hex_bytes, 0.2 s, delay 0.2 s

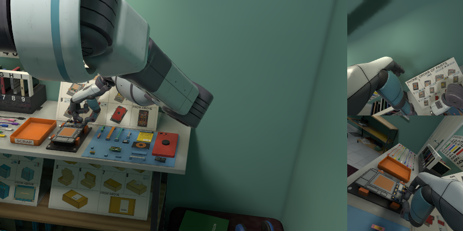R -304 672 1335, 0 100 0, -98 0 21, 0, tips 24 45 133, 28 71 135, 9 55 80. L -343 198 1368, 0 100 0, -2 0 -100, 119, tips 22 14 152, 30 -130 154, 6 -130 154. Camera 707, 3 42 91, 100 -7 0

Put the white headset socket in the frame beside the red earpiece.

7F67E37CD800800800FFA8008008008008008008008008247FF800800800800800000800800800800800800800800800
